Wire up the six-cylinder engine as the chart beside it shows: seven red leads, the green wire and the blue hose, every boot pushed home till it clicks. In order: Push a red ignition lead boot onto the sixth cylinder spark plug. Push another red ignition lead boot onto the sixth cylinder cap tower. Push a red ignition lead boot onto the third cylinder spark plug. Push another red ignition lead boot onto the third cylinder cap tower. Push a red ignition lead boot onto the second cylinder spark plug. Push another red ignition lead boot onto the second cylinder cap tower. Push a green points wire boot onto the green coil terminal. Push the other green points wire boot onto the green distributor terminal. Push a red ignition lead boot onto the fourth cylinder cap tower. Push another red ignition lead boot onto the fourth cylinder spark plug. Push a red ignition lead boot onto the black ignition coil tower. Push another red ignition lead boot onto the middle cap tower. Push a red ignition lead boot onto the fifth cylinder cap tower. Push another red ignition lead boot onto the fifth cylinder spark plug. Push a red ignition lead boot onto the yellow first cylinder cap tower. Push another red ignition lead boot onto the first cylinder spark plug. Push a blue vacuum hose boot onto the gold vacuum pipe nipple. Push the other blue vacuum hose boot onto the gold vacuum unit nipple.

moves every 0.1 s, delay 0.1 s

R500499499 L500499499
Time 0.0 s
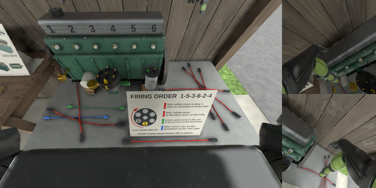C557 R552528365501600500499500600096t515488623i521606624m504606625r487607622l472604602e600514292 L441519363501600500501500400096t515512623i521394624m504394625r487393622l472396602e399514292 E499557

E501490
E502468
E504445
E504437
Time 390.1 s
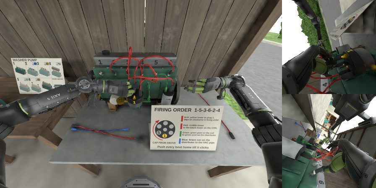C541 R571578360422515560438493422068t515505625i524588625m506589625r490541565l478540559e613579279 L485583357549545575415505552012t514468624i525441626m506440625r490457556l478458551e386564287 E500541

R502490490497505503500l500499501 L507506521494500497500
R500494494499503502500 L504507511
L501504504
R498498498500500500500 L499501500500500500500
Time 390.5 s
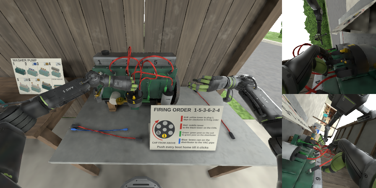C541 R572574356426515566433487427068t515505625i524588625m506589625r490540566l479539560e618579271 L488586367551550570416513552012t514468624i525441626m506440625r490457556l478458551e393568293 E500541

R499499499 L499499499
hold
hold
hold
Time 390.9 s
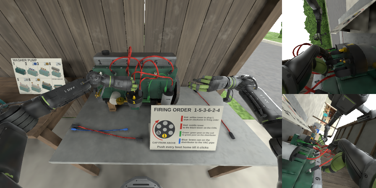C541 R572574356426515566433487427068t515505625i524588625m506589625r490540566l479539560e618579271 L488587367551550570416513552012t514468624i525441626m506440625r490457556l478458551e394568294 E500541

L499500499499500500500
L499502499498500500500
L500503500497499501500
L500504500497499501500
L499504500498500501500
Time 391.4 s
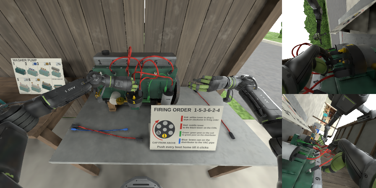C541 R572574356426515566433487427068t515505625i524588625m506589625r490540566l479539560e618579271 L489588368550553569415514551012t514468624i525441626m506440625r490457556l478458551e394568294 E500541

L498504499
L499503499
L499503499
L499504499
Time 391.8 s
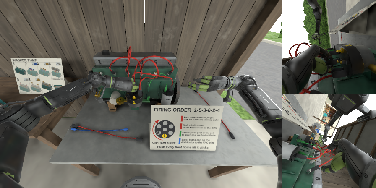C541 R572574356426515566433487427068t515505625i524588625m506589625r490540566l479539560e618579271 L489590368550554568415514551012t514468624i525441626m506440625r490457556l478458551e395568295 E500541

L499504498
L499499499
hold
hold
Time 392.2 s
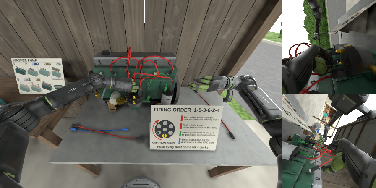C541 R572574356426515566433487427068t515505625i524588625m506589625r490540566l479539560e618579272 L489590368550554568415514551012t513468624i524441626m506440625r490457556l478458551e395568295 E500541

hold
hold
hold
L499496499
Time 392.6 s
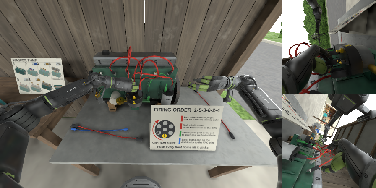C541 R572574356426515566433487427068t515505625i524588625m506589625r490540566l479539560e618579272 L489590368550554568415514551012t513468624i524441626m506440625r490457556l478458551e395568295 E500541

L499494499
hold
hold
hold
